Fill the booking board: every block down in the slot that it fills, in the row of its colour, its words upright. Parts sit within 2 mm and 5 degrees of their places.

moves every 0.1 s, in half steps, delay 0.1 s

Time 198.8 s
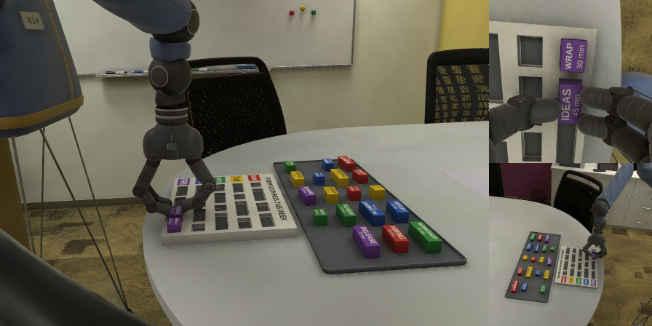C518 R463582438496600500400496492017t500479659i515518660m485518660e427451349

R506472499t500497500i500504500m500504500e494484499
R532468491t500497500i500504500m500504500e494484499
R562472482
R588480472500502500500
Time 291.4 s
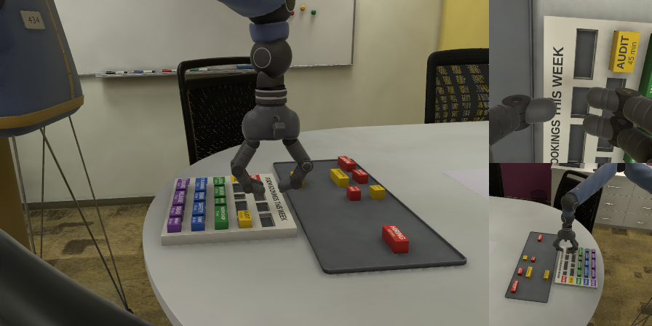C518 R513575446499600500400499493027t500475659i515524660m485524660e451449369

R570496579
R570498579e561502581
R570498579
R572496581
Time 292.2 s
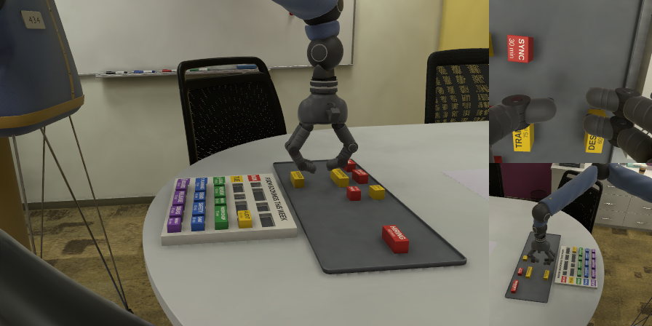C518 R546575480499600500400499492027t500475659i515524660m485524660e478452409

R556502564
R537508545
R518514523
R505510507
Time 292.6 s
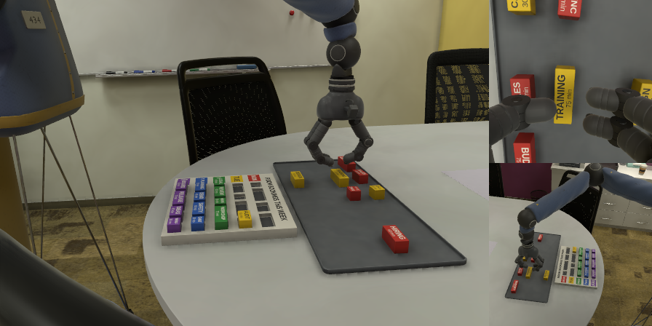C518 R556577492499600500400499492027t500475659i515524660m485524660e483455422

hold
R498496502500500498500
hold
R500498502
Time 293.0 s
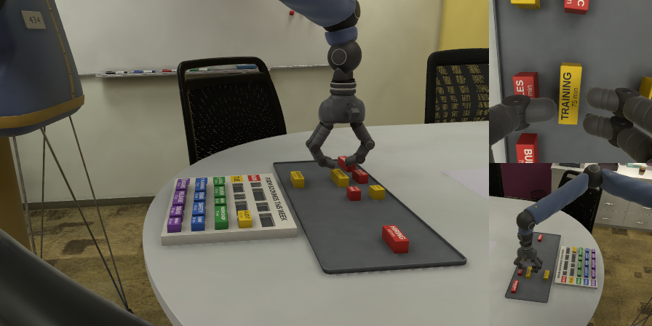C518 R557578492500600500400499492027t500475659i515524660m485524660e483455422

R500508502e503508507
R500520502e503512507
R498522502
R498518502t500506500i500496500m500495500
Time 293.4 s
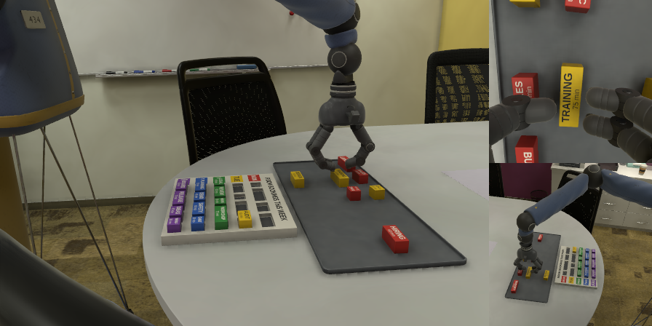C518 R557580492500600500400500492027t500475659i515524660m485524660e484456422

R498508502i500495500
R498504502i500495500m500495500
Rt500503500i500495500m500495500
Rt500498500i500495500m500499500
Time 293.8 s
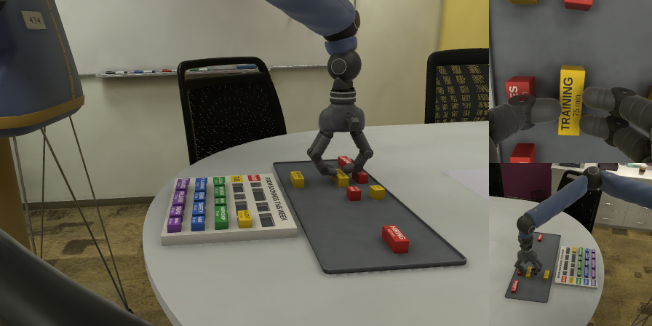C518 R557583492500600500400500492018t500480659i515520660m485520660e484457422

Rt500500499i500499499m500499499
Rt500502498i500499499m500498498
hold
Rt500503498i500498499m500497499
R498496502
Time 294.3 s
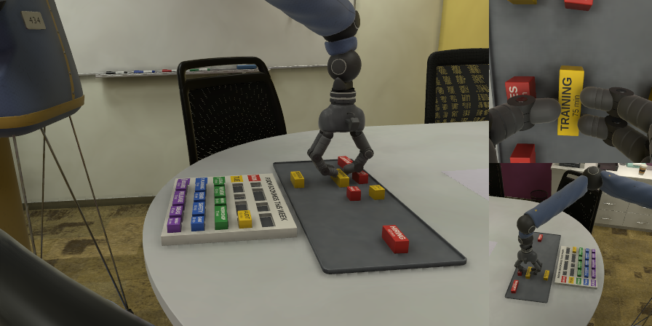C518 R557584492500600500400500492017t500479658i515518660m485518660e484458422

R498486502
R496470499t500503499
R483450491
R464438476500500502500
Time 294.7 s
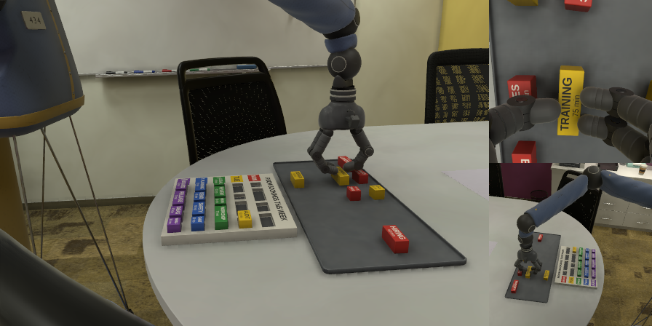C518 R557581492500600500400500492017t500479658i515518660m485518660e483456422

R441450456501500504500
R421472442
R412490434501500506500e461492416
R412496434501500506500e457494416
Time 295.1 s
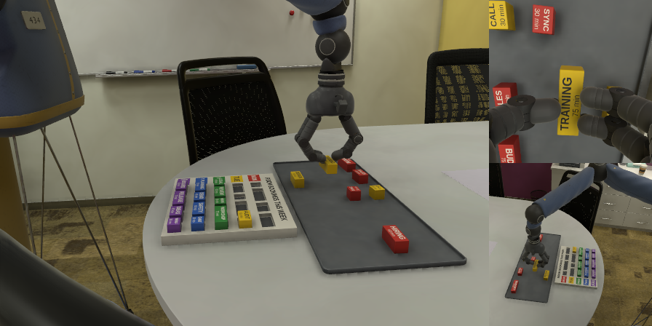C518 R545572484499600500400499492017t500479659i515518660m485518660e477450408

R411498436501502506500e455500417
R410498434501502508500e454502423
R412498434
R410498434501500506500e448498426
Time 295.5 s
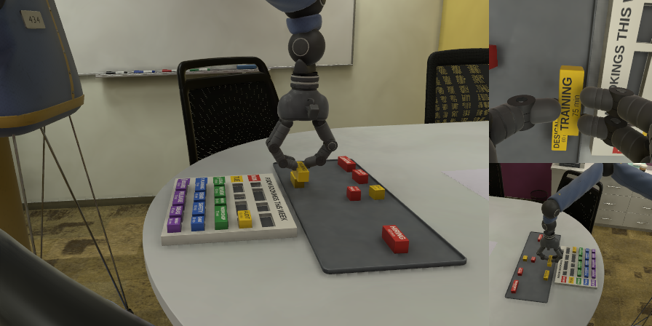C518 R527572470495600501400495493017t500479659i515518660m485518660e467449390

R410498434501500508500e448476436
R411498436e447476440
R417498439499500506500e446490438
R426500447e449504443
